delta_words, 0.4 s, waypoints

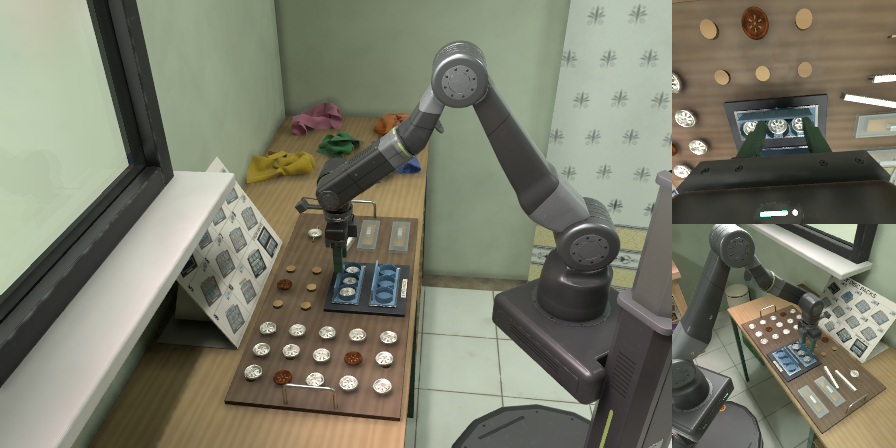R -29 854 1184, 0 100 0, 16 0 99, 52. Base. Camera 938, -3 53 84, 100 5 0

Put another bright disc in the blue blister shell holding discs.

R left 48 down 6 away 147 tipaway 0 B500500500
